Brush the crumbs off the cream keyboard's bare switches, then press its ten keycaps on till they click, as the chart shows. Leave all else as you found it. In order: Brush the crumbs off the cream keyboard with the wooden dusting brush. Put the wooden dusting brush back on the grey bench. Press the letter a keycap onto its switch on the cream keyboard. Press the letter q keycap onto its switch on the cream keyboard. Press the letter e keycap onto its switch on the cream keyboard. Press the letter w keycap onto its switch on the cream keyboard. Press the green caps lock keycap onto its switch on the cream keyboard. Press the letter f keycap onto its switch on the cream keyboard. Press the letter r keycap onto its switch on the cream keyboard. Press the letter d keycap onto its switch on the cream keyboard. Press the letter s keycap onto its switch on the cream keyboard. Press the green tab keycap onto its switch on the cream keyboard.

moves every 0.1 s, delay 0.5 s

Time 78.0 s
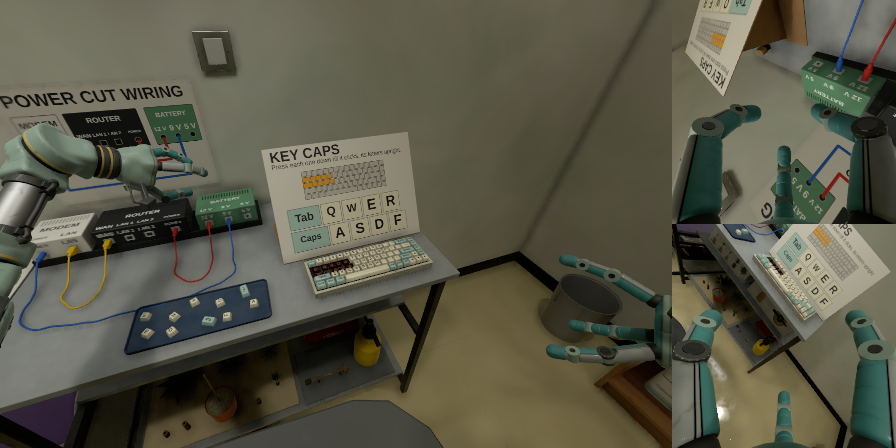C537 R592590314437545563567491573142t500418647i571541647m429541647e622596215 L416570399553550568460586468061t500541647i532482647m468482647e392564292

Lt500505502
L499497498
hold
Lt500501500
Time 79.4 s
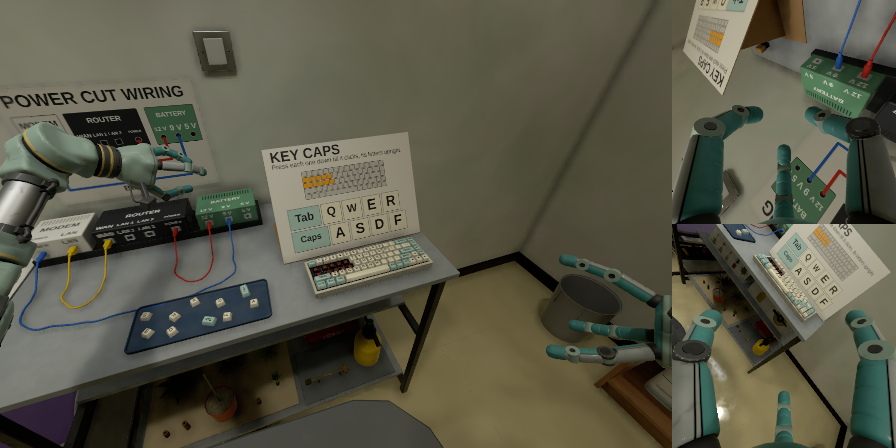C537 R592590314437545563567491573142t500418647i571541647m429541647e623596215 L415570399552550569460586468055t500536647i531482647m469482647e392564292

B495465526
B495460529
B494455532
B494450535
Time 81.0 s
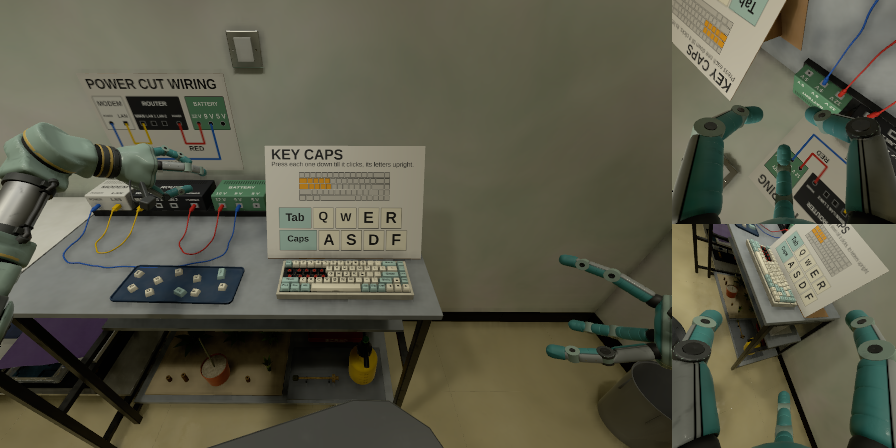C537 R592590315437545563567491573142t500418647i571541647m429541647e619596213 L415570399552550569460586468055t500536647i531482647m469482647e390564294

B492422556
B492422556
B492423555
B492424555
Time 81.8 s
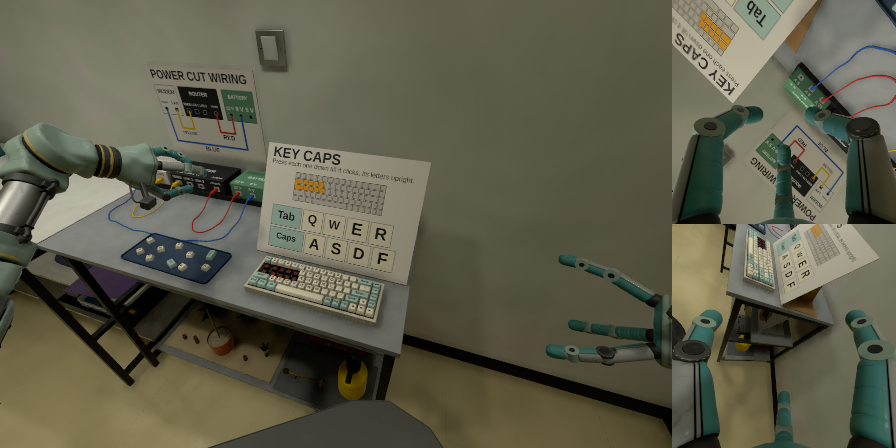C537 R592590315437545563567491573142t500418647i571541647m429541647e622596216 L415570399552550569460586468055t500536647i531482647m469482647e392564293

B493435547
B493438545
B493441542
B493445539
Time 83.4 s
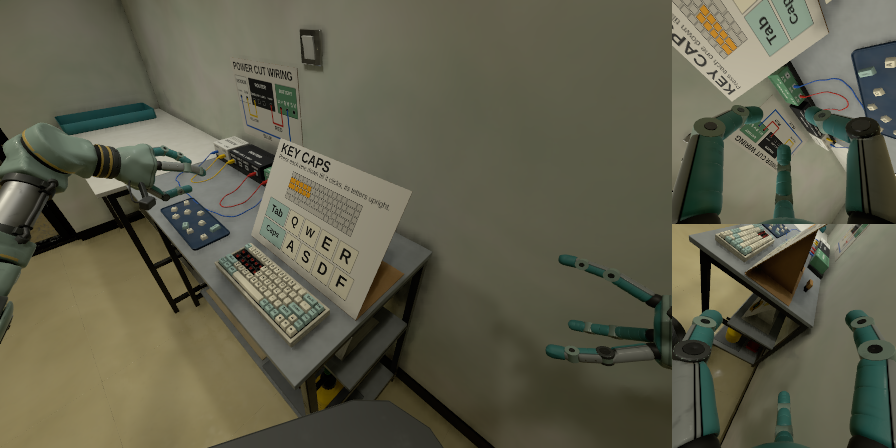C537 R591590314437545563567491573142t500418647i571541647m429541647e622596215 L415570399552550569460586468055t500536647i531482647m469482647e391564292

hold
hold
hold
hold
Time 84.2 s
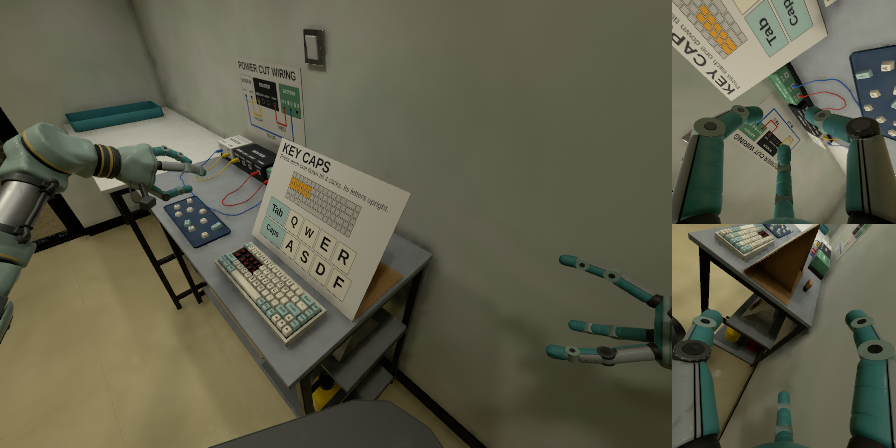C537 R592590314437545563567491573142t500418647i571541647m429541647e623596215 L415570399552550569460586468055t500536647i531482647m469482647e392564292

Lt500526496i523487496m477487496
hold
Lt500506498
hold
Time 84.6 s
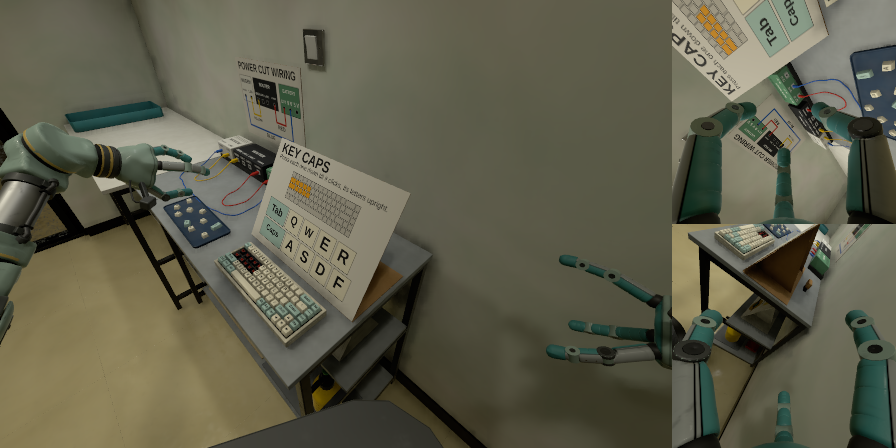C537 R592590314437545563567491573142t500418647i571541647m429541647e622596215 L415570399552550569460586468083t500549650i543475650m457475650e392564292

Lt500501500
R498499500t500507500i494497500m506497500 L498500495t500490501i495503500m505503500
R495502505t500512500i490494500m510494500 L496502488500500502500t500486501i490506500m510506500
R489506513t500511500i490494500m510494500 L492506475500501506500i490505500m510505500
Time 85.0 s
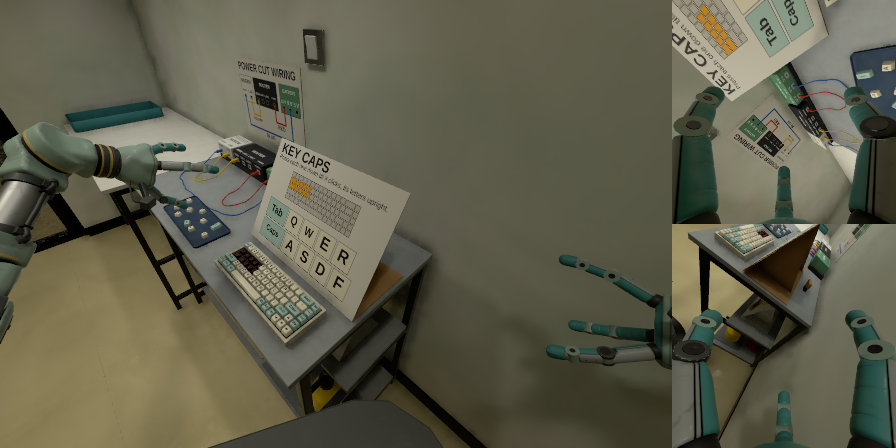C537 R592590314437545563567491573142t500418647i571541647m429541647e622596215 L415570399552550569460586468142t500581647i570459647m430459647e392564292

R480513524t500509499i491495499m509495499 L486511456500501512500t500493499i491505499m509505499
R473518534t500506500i491495500m509495500 L481516439499502519500t500495499i491505499m509505499
R468523541t500505500i490495500m510495500e501516542 L478520426499503525500t500496500i491506500m509506500
R465524545502498497500t500505500i490494500m510494500e501516547 L478522419498505530500t500494500i490506500m510506500
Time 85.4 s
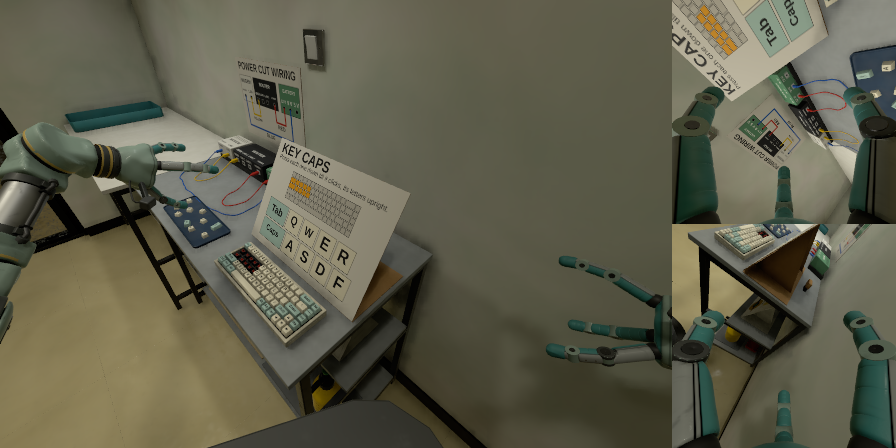C537 R591590315437545563567491573133t500425647i565537647m435537647e622596216 L415570398552551569459586468132t500573647i565463647m435463647e391565292

R465524546506494489500t500507500i490494500m510494500e501514553 L477523417497507534500t500493500i489506500m511506500
R466522545511489481500t500508500i490494500m510494500 L477524416495508536500t500492500i490506500m510506500
R468519543515483473500t500508500i490494500m510494500 L477525416493508537500t500492500i490506498m510506498
R471516540518479468500t500508500i490494500m510494500 L477524416492509537500t500492500i490506493m510506493
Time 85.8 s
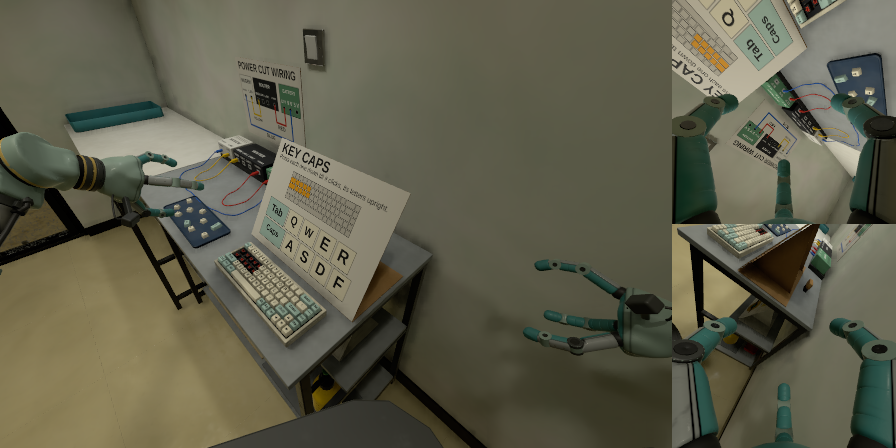C537 R585595324437545563567491574109t500435647i553531647m447531647e623599224 L410575383544558568446578468109t500564647i553469646m447469646e379570279

R474512537519476465500t500509500i491494500m509495500 L476524416492509536500t500492500i490506490m510506490
R476509534520474464500t500508500i495497500m505497500e507481557 L476523417492509533500t500491500i489506489m511506489
R477506532519472465500t500512500i496498500m504498500e506477557 L476523419492508529500t500488493i490506492m510506492
R478504531519471466500t500505500e503474557 L479521426493507524500t500488490i491505496m509505496
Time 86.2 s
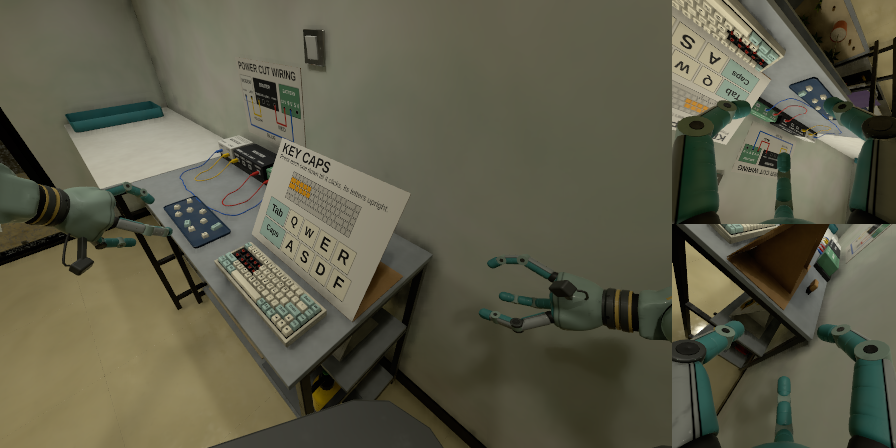C537 R575603338438549561558476578083t500445647i540523647m460523647e624603240 L402582358524573564419552471083t500555647i541477646m459477646e365568261

R479502531518470467500t500508498i488493496m512493496e502469557 L483517441494505517500t500488488m508505499
R479500531517469467500t500505500i499500500m501500500e498468558 L488512459496503511500t500489492i495503500m505503500
R479498532516468468500t500508499i493496498m507496498e492472559 L493506476t500492496i496502500m504502500
R479497533515467469500t500501501i505503502m495503502e483482559 Lt500494499
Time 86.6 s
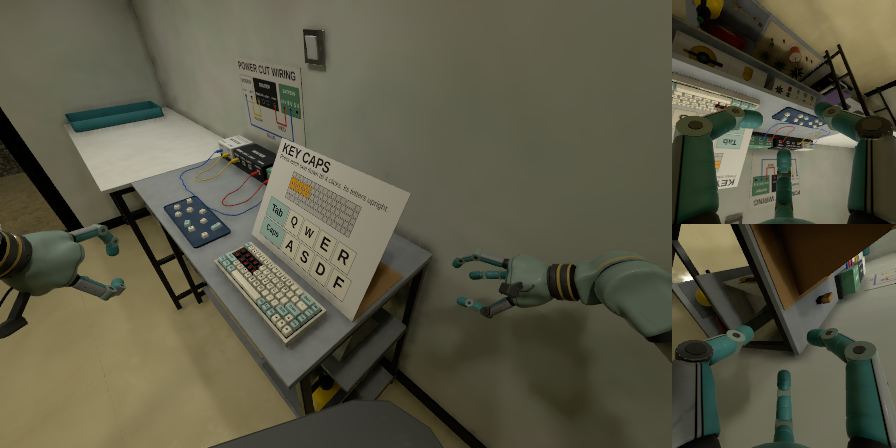C537 R567607350443560556521445581063t500456647i532519647m467519647e627598257 L393590333501582558404518477053t500543645i526485634m473485634e356563243

R479495534515465470500e474491560 Lt500495500i498501500
R477493535514464471500i505503501m495503501e465499561 Lt500495500
R474490539513463472500e456502564 Lt500497499i499501499m501501499
R470488543511466475500e449501565 Lt500496498i496502498m504502498
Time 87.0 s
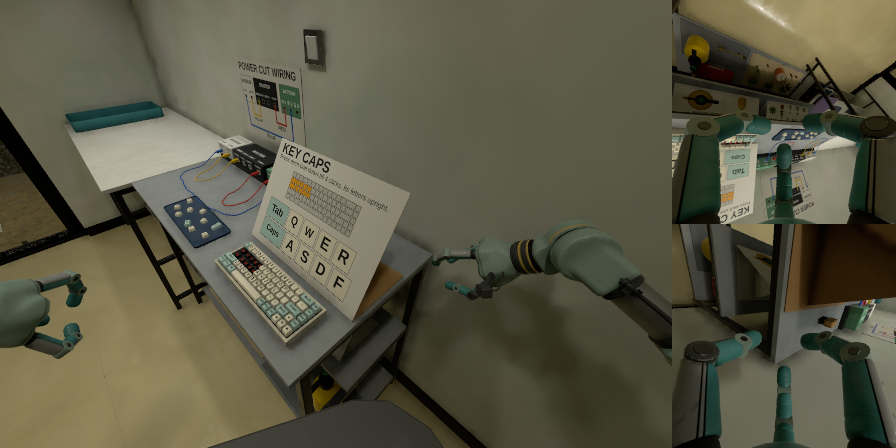C537 R561608360449570549474432569049t500465646i527516646m473516646e627589275 L388595318490583554402501480032t500528633i520489633m481489633e354560231

R466487547509473480500e444500563 Lt500500499i499500500m501500500
R463488550506482487500e441499557 Lt500499501i501499501m499499501
R460490550504490493500e439500551 Lt500500501i502499501m498499501
R458493550
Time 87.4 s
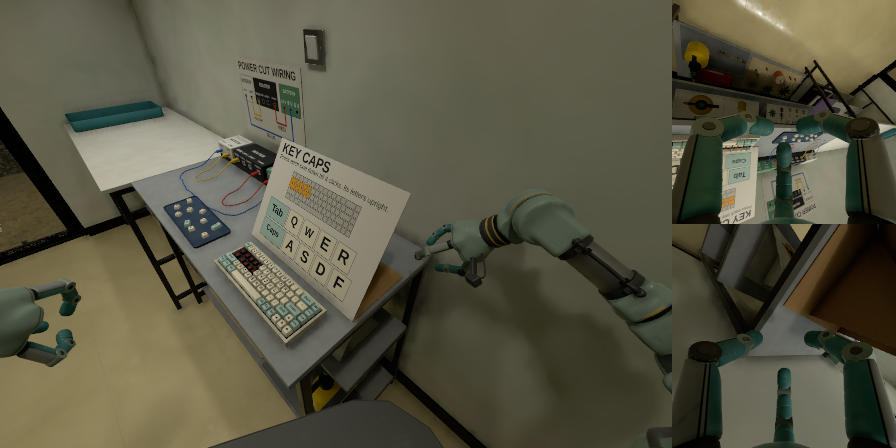C537 R554607371455579542432440541055t500464647i530518647m470518647e619587293 L388595317490584554402501481026t500522633i518490633m482490633e353560229

R456497548
R455501546
R454505543
R457507538
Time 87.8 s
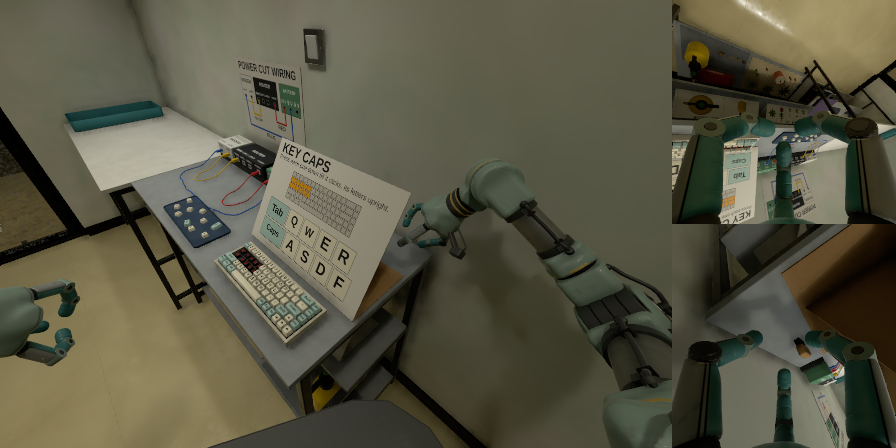C537 R544605386460584537415451518056t500464647i531518647m469518647e603587311 L388595317490584554402501481024t500521633i517490632m483490632e354560229

R465507529
R476505519
R487503510
hold
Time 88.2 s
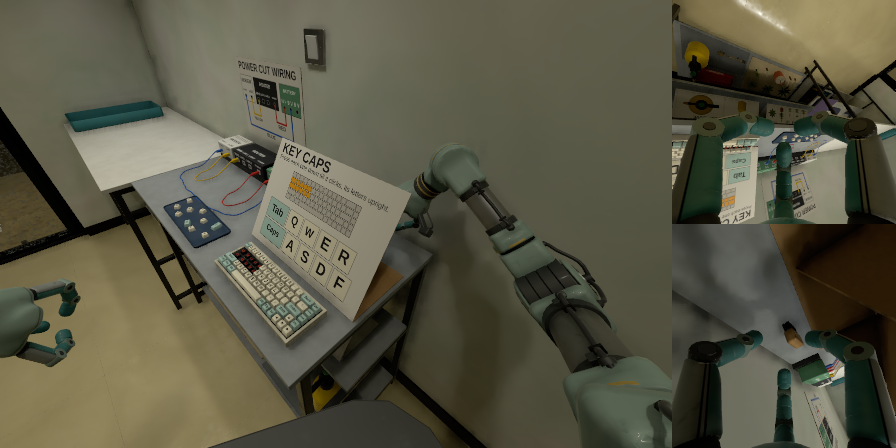C537 R531605401460584537414452516056t500464647i531518647m469518647e585586323 L388595317490584554402501481025t500521633i518490633m483490633e354560229

hold
hold
hold
hold
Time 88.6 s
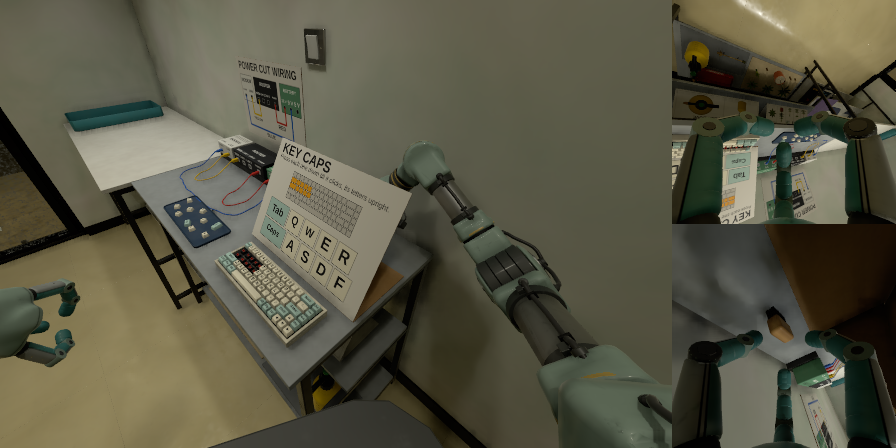C537 R522607409460584537414452517056t500464647i531518647m469518647e574584328 L388595317490584554402501481025t500521633i518490633m483490633e354560229

hold
R501498498 L502499500
R502497498
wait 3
R499501501
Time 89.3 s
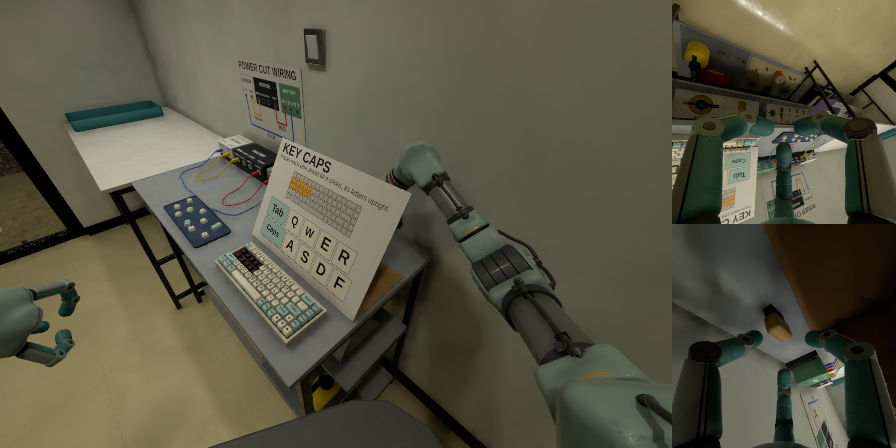C537 R522607409460584538414452517056t500464647i531518647m469518647e573584328 L388595317490584554402501481025t500521633i518490633m483490633e354560229

R498504505
R495511510500499500500
R494518513500498500500
R495525511
R497528507
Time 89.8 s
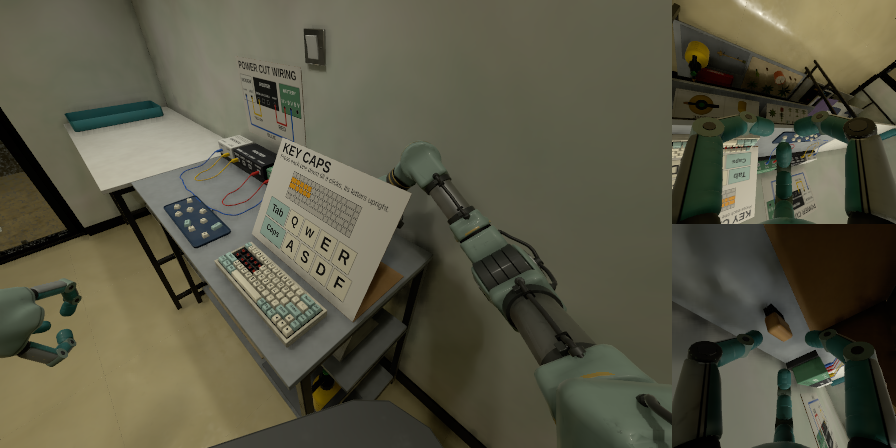C537 R522607409460584538414452517056t500464647i531518647m469518647e573584328 L388595317490584554402501481025t500521633i518490633m483490633e354560229

R500525502
R501519500
R501511499
R501505499500500500500
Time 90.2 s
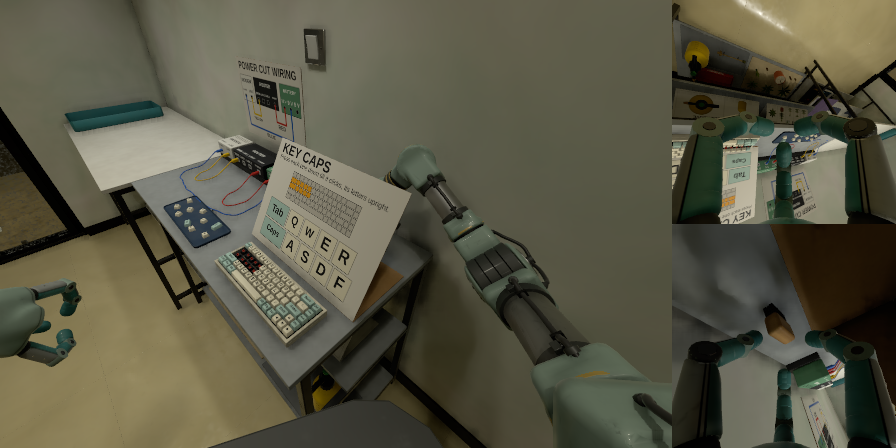C537 R520612413460584537414452516056t500464647i531518647m469518647e569585329 L388595317490584554402501481025t500521633i518490633m483490633e354560229

hold
Rt500505500i496498500m504498500
Ri496497500m504497500
Rt500506500i496497500m504497500
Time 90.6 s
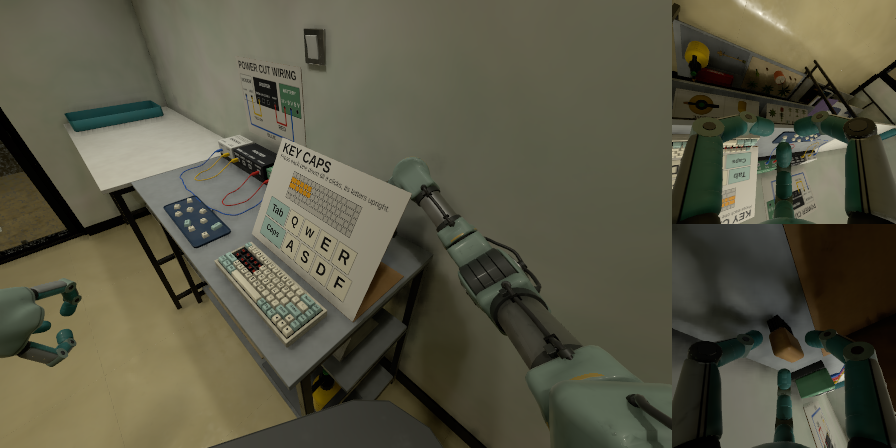C537 R520618414460584537414452515056t500464647i531518647m469518647e568587328 L388595317490584554402501481025t500521633i518490633m483490633e354560229

Rt500506500i496497500m504497500
R500498499t500505500i496498500m504498500
Rt500505500i496498500m504498500
Rt500505500i496498500m504498500
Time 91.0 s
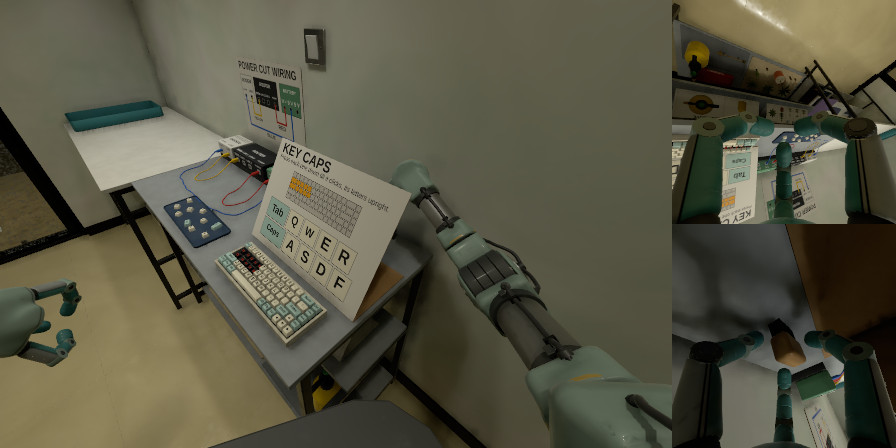C537 R520620414460584537414452515049t500468647i528516647m472517647e568588328 L388595317490584554402501481025t500521633i518490633m483490633e354560229

Rt500505500i496498500m504497500
Rt500505500i496498500m504497500
Rt500506500i498499500m504497500
Rt500500499i500500499m505498500
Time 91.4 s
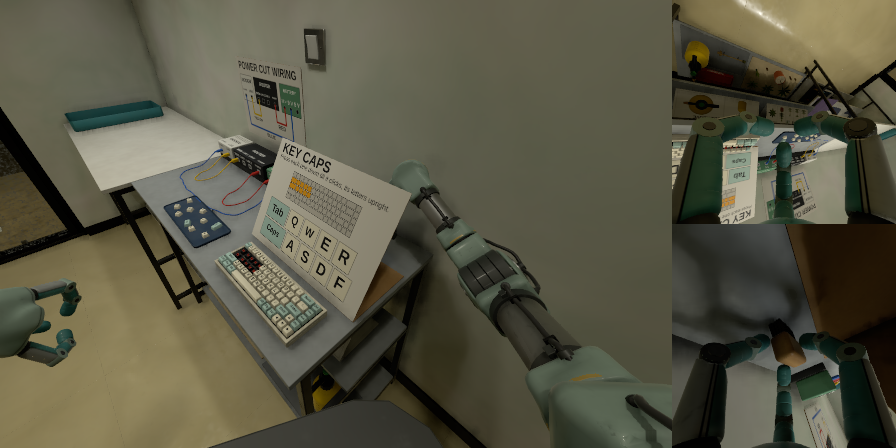C537 R520620414460584536414452515038t500474647i524514647m476514647e568588328 L388595317490584554402501481025t500521633i518490633m483490633e354560229

Rt500499499m505498499
Rm506498500
Rm505498500
Ri499500500m505498500
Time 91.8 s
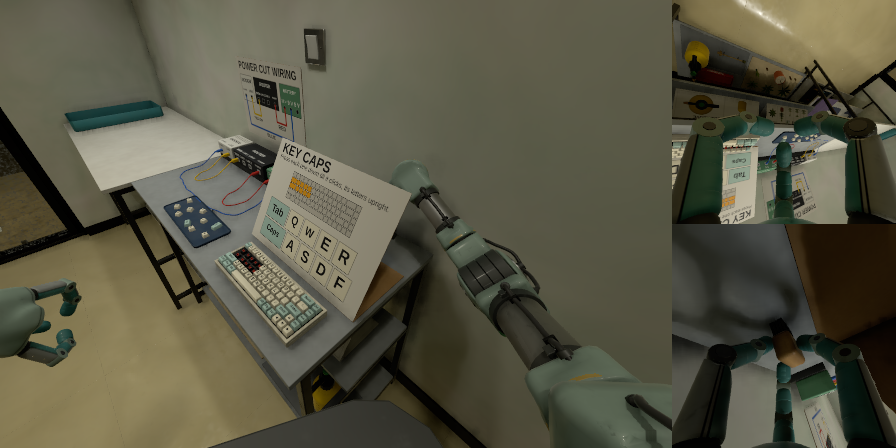C537 R520619414460584536414452515029t500480647i521513647m480511647e568588328 L388595317490584554402501481025t500521633i518490633m483490633e354560229

Rt500505498i493496497m507497496
Rt500514494i481490491m518491488
Rt500521489i471484483m526486480
Rt500519489i470483481m526488481
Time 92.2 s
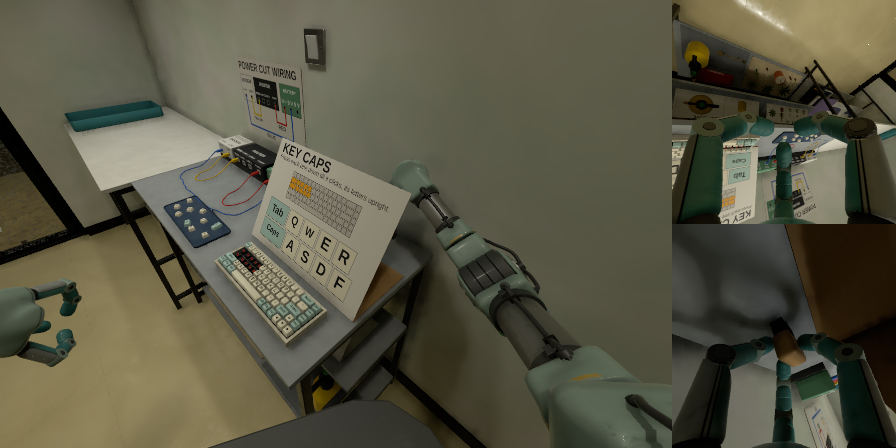C537 R520619414460584537414452515027t500479646i523513647m484508647e568588328 L388595317490584554402501481025t500521633i518490633m483490633e354560229

Rt500514492i468480479m521496488
Rt500513493i471478480m521495487
hold
Ri473478480m522497486
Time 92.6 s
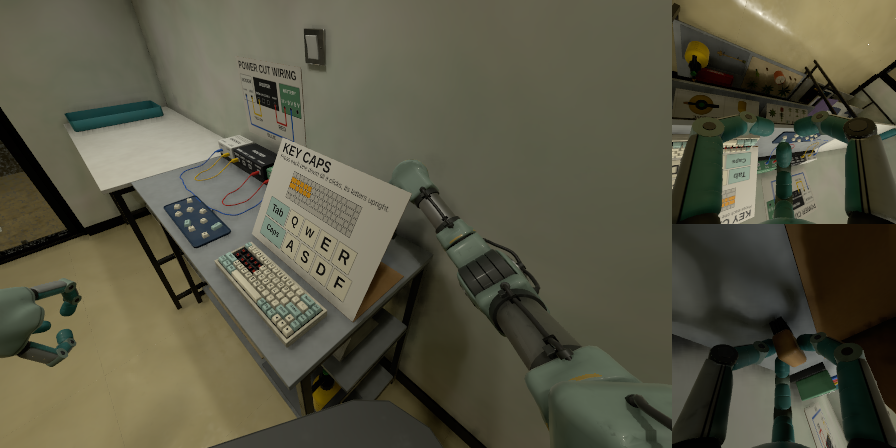C537 R520619414460584536414452515014t500488643i522513646m492498641e568588328 L388595317490584554402501481025t500521633i518490633m483490633e354560229

Ri474477481
hold
R501497499
R501490499
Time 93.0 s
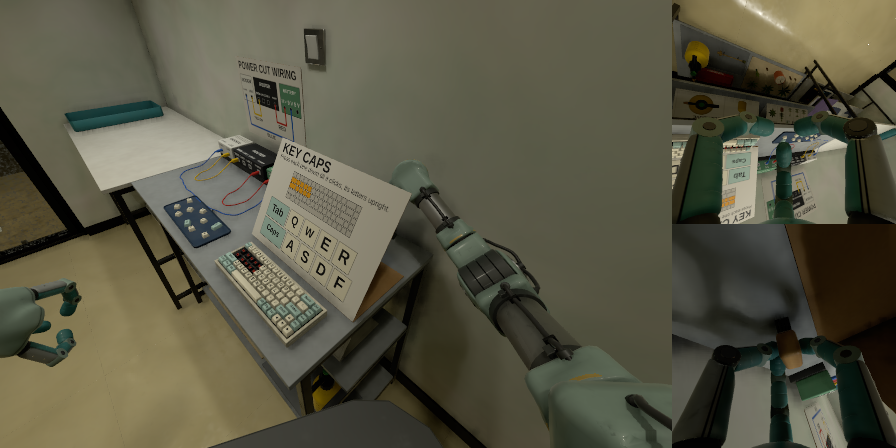C537 R520619414460584536414452515014t500488643i518514646m492496641e568588328 L388595317490584554402501481025t500521633i518490633m483490633e354560229

R501479499i474477480m523498485
R500459499
R498441500
R497426501i475476481m523499485
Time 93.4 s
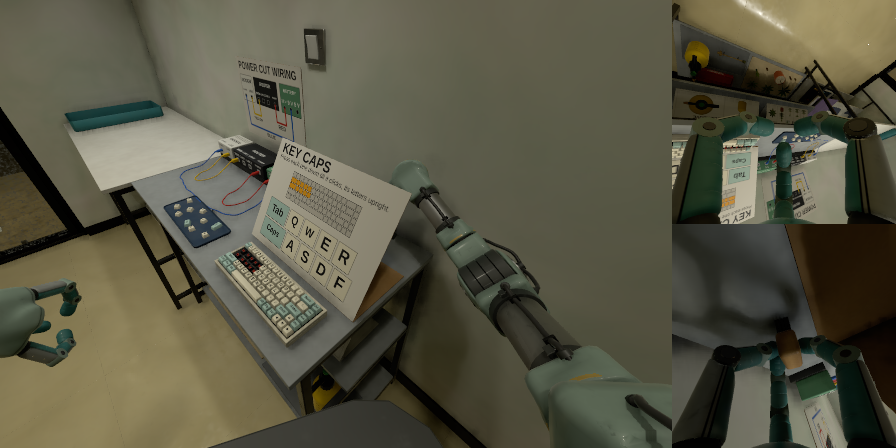C537 R520619414460584536414452515014t500488643i519514646m493495641e568588328 L388595317490584554402501481025t500521633i518490633m483490633e354560229

R495418503
R494414504
R493413504
R492413503m524500485
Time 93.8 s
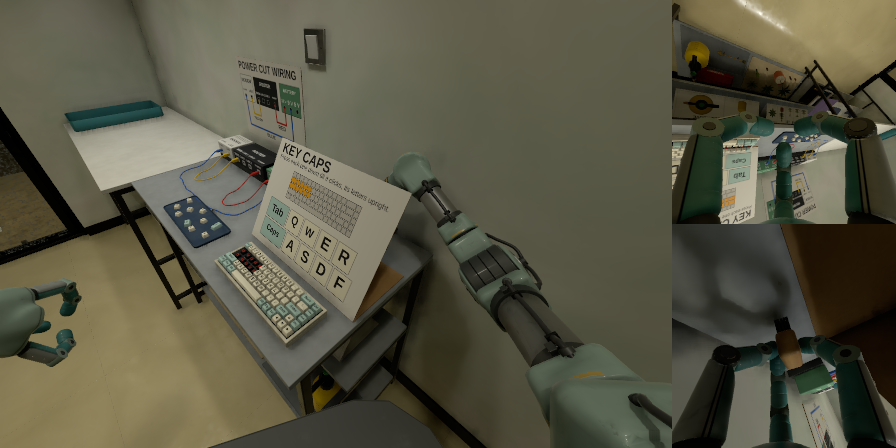C537 R520610414460584537414452515014t500488643i519514646m493495641e568583330 L388595317490584554402501481025t500521633i518490633m483490633e354560229

R491413501
R486415496m521497486
R481417488
R473425476500499499500
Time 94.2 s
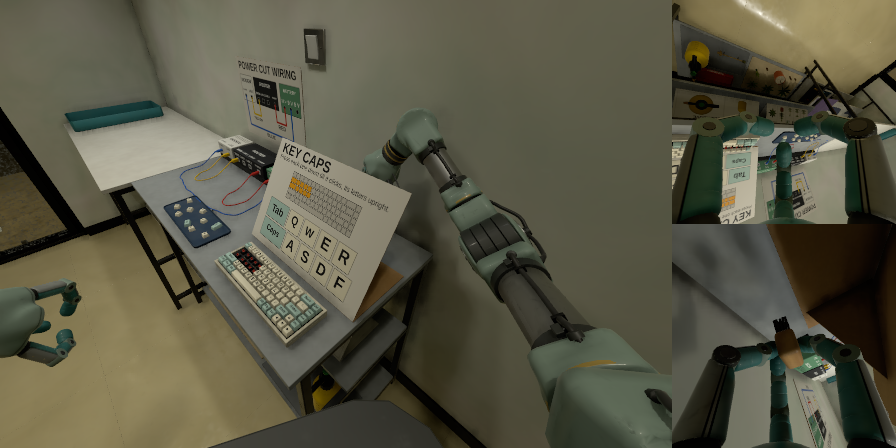C537 R518586415460584537414452515014t500487643i520513646m493496641e565567335 L388595317490584554402501481025t500521633i518490633m483490633e354560229

R465435464501498499500
R456456454501497499500
R450480448501496499500
R449511451500495498500
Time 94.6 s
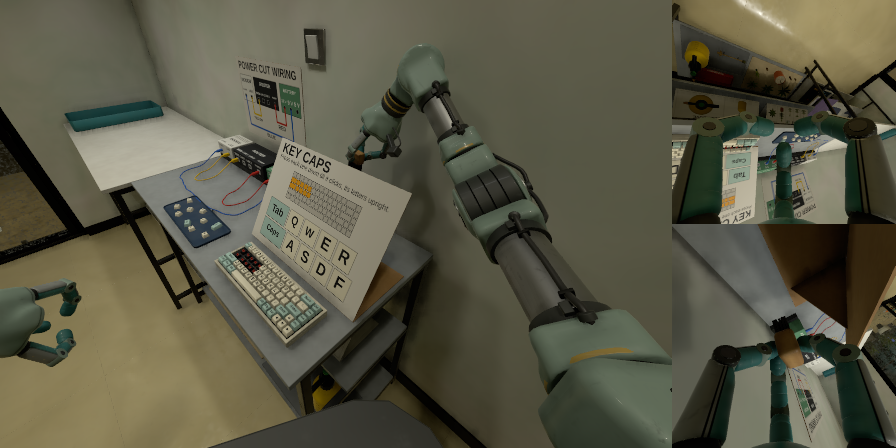C537 R514560415460584536414452515014t500487643i520512646m493496641e557547337 L388595317490584554402501481025t500521633i518490633m483490633e354560229

R451537458500494498500e491540503
R454556466500493498500e486551502
R455565472500492499500t500514493i473477480
R453565475500492499500
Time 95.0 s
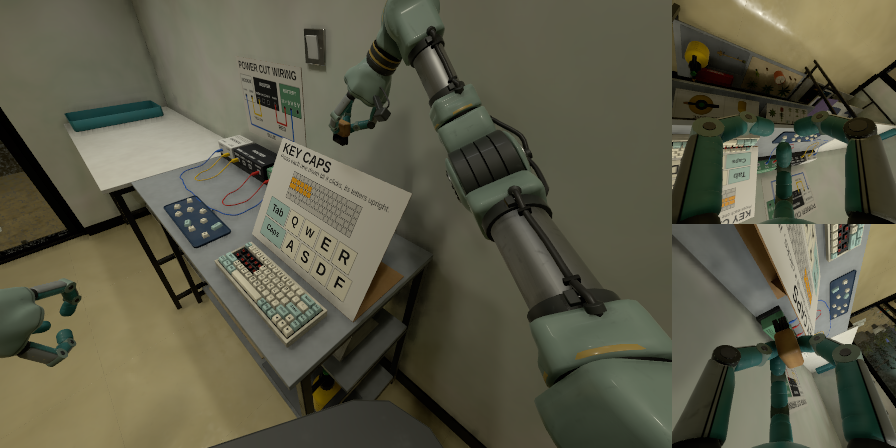C537 R502544404460584536413453513014t500487643i520512646m493496641e553540337 L389595317490584554402501481025t500521633i518490633m483490633e354560229

R450563476500492499500
R444558475500493499500
R441554475500493499500
R437550475501494499500e454535487
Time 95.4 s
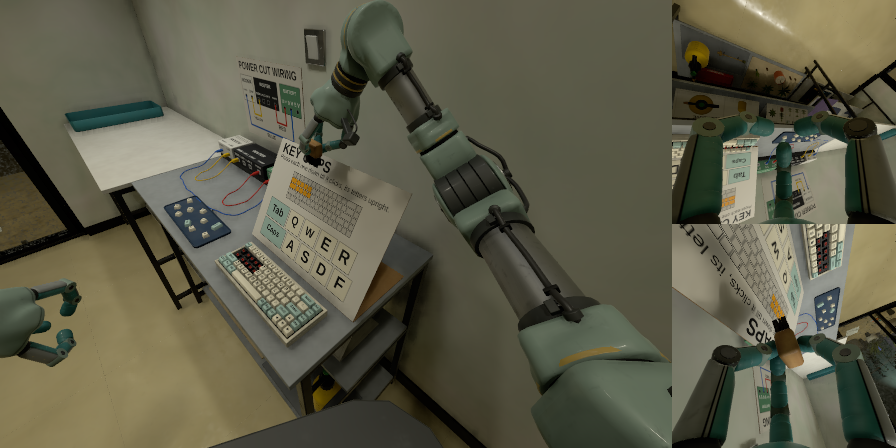C537 R486557393460585534411455507014t500487643i520512646m493495641e550553337 L388596317490584554402501481025t500521633i518490633m483490633e354560229

R436548475501494499500
R436545475501495499500
R439542476501496499500
R450534480
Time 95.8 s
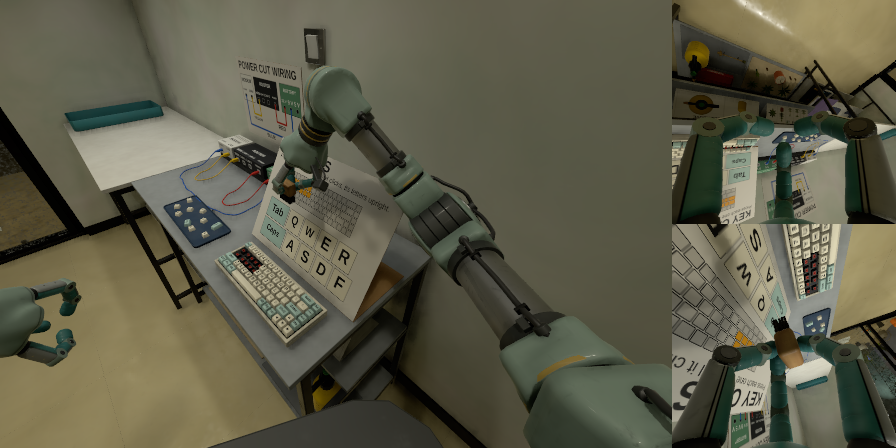C537 R470576386458586531410456500014t500487644i520512646m493495641e541566336 L389595317490584554402501481025t500521633i518490633m483490633e354560229

R464525485
R480513491500499500500
R491506495
Rt500513493i473477479m522498486
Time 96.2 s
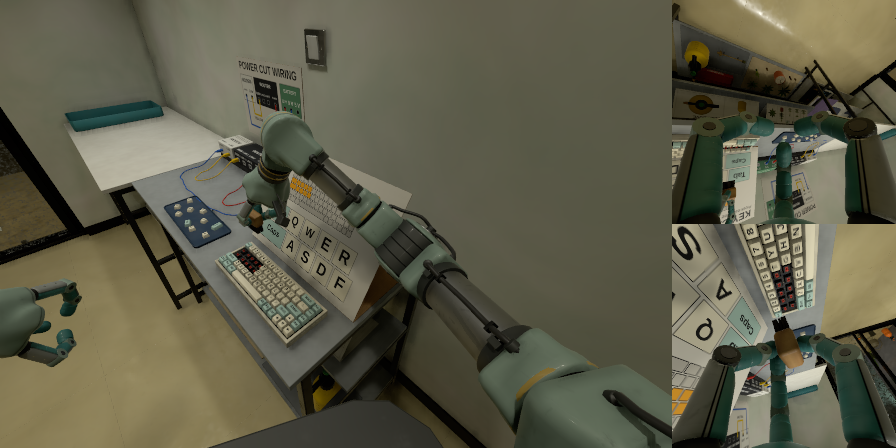C537 R450591379458586529410458494014t500487644i520512646m493495641e527575332 L389596317490584554402501481025t500521633i518490633m483490633e354560229

hold
hold
hold
R501502502500501500500
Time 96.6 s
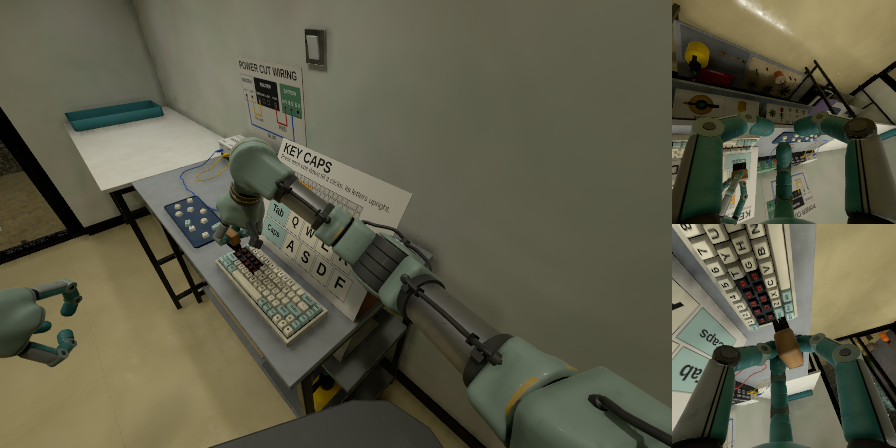C537 R440597376458586529409458493014t500487644i520512646m493495641e520578329 L389596317490584554402501481025t500521633i518490633m483490633e354560230

R501506507499502500500
R499515515497505499500
R498522523495508498500
R497529526495509498500m522499485
R497532524495508498500
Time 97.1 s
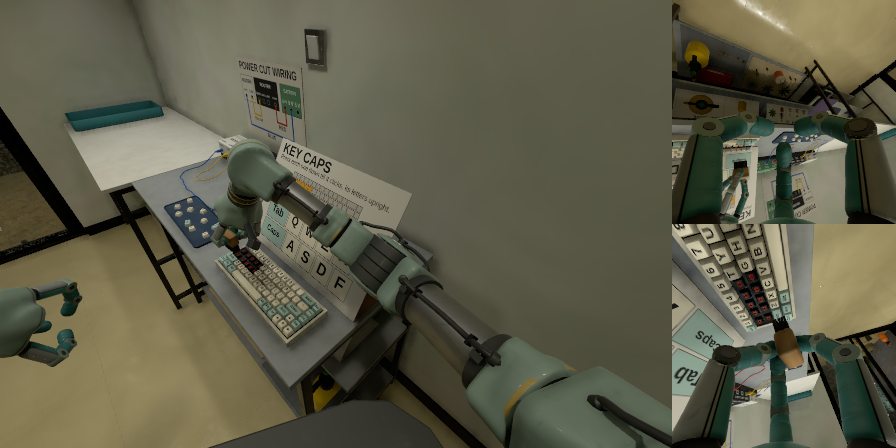C537 R440598376458586529409458493014t500487644i521512646m493495641e520578329 L389596317490584554402501481025t500521633i518490633m483490633e354560229

R499529517
R500523509
R502516503
R502510499
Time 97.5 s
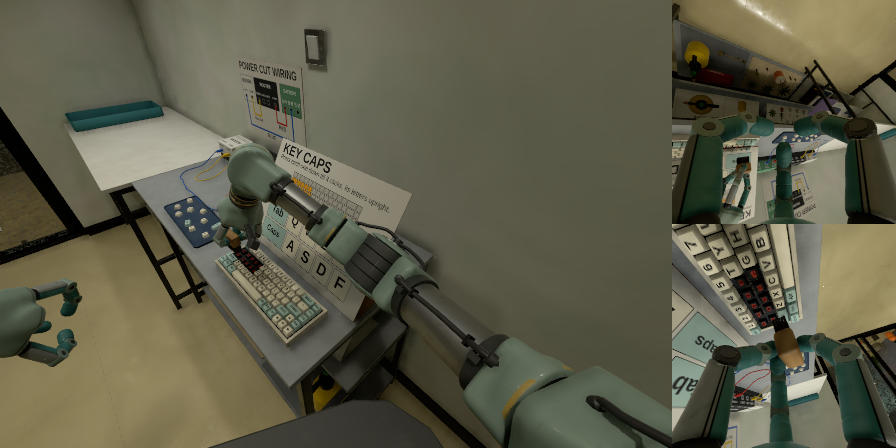C537 R439604382461588527409459501014t500487644i521512646m493495641e516576328 L389596317490584554402501481025t500521633i518490633m483490633e354560229

R502505499
R502504499
Rt500512494m523500485
hold
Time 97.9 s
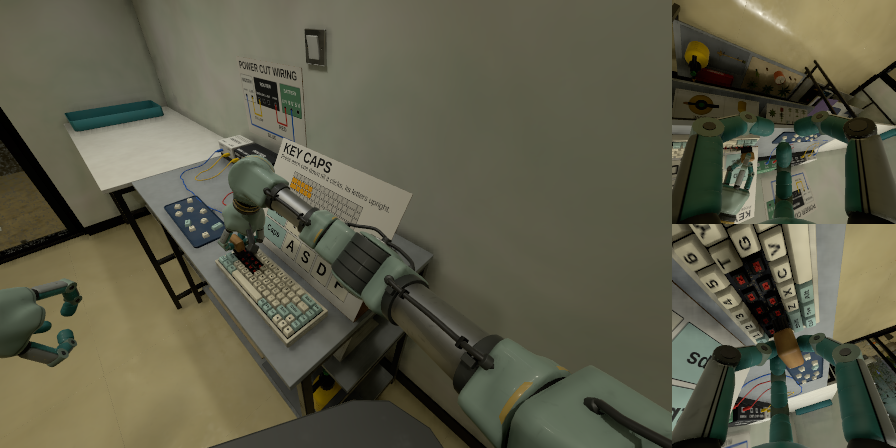C537 R438612387463589526408461506014t500487644i521512646m493495641e513575327 L389596317490584554402501481025t500521633i518490633m483490633e354560229

hold
R498501495
R496499494
R503499500
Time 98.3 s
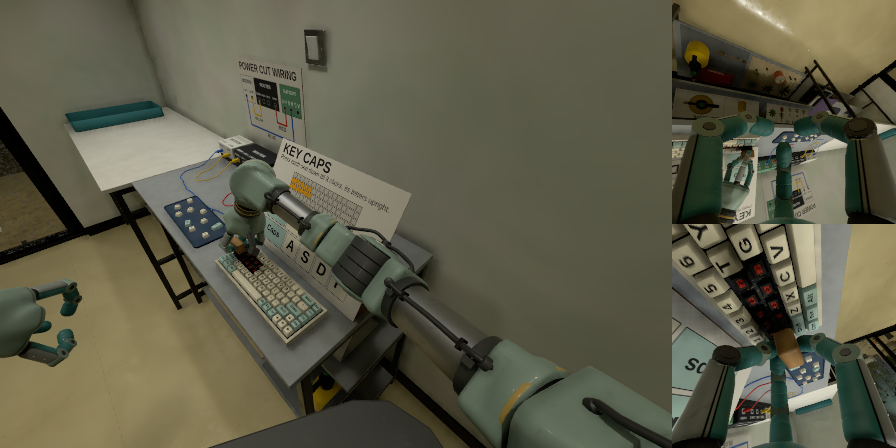C537 R438613387463589527408460506014t500487644i521512646m493495641e513577327 L389596317490584554402501481025t500521633i518490633m483490633e354560230

R510500507
R505500501
R495500492
R499500495
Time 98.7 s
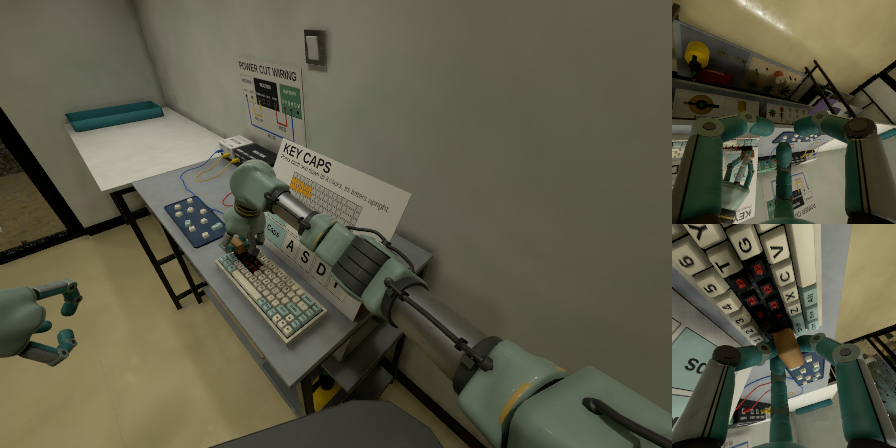C537 R438613387463589527408460506014t500487644i521512646m493495641e512577326 L389596317490584554402501481025t500521633i518490633m483490633e354560230

R507500504
R505500501
R496500493
R499500495
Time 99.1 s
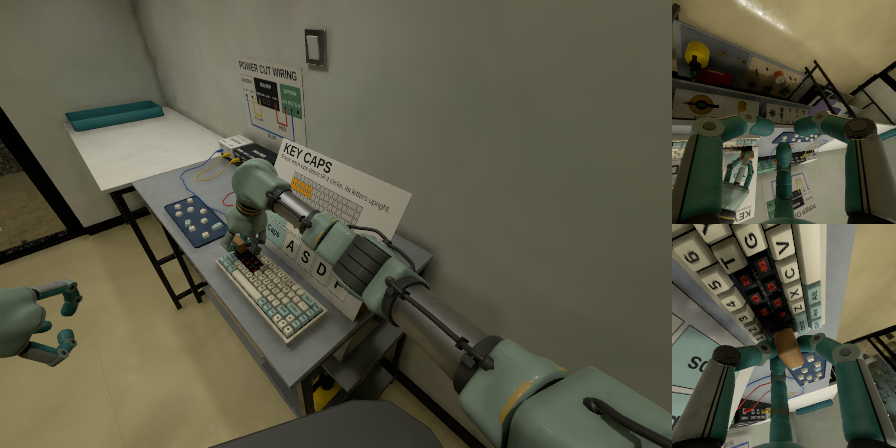C537 R439613387463589527408460506014t500487644i521512646m493495641e513576326 L389596317490584554402501481025t500521633i518490633m483490633e354560230

R507500503i472477478m524501485
R506501502
R498501495
R498497494
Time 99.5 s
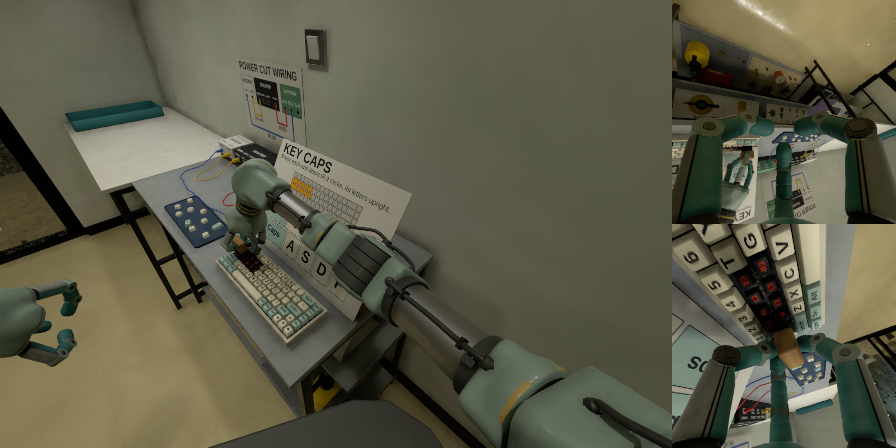C537 R439613388463589527408460506014t500487644i521512646m493495641e513576327 L389596317490584554402501481025t500521633i518490633m483490633e354560230

R505494501
R515497512
R519501516
R508502504
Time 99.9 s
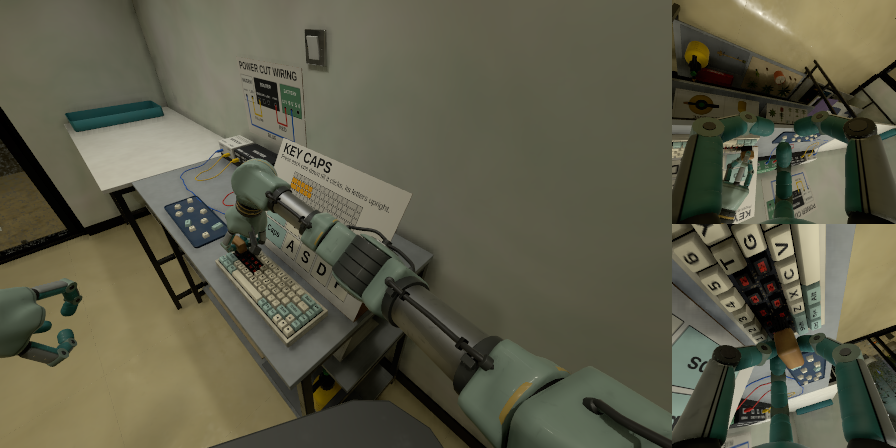C537 R439613387463589527408460506014t500487644i521512646m493495641e513576326 L389596317490584554402501481025t500521633i518490633m483490633e354560230

R496500493
R500500496
R508500505
R505500502t501511495m524502484
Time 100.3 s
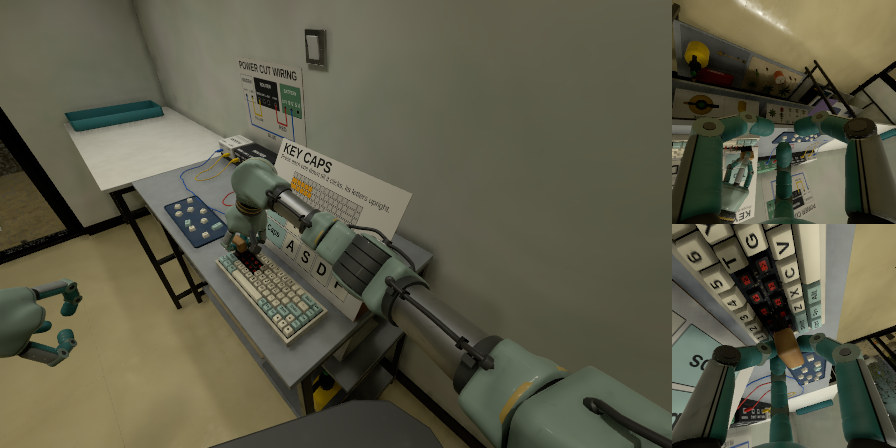C537 R441613389463589527408461506014t500487644i521512646m493495641e514576327 L389596317490584554402501481025t500521633i518490633m483490633e354560230

R496500493
R499500496
R507500504
R505500501
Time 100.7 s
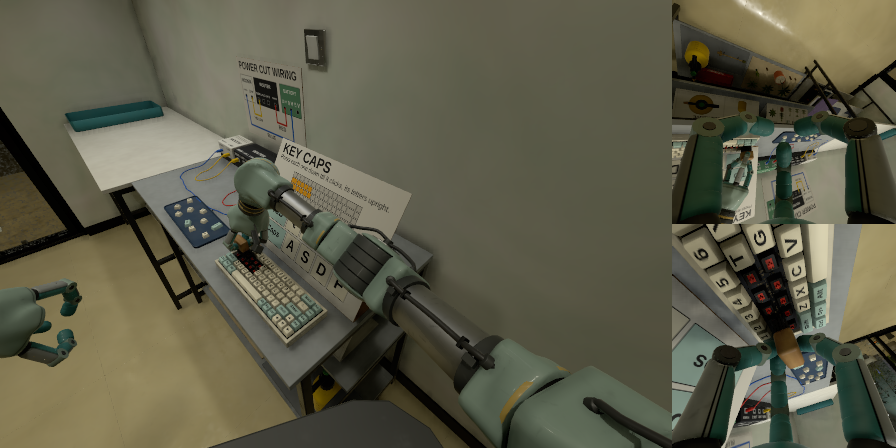C537 R440613389463589527408460506014t500487644i521512646m493495641e513576327 L389596317490584554402501481025t500521633i518490633m483490633e354560230

R496500493
R498500494
R505501502
R508498503
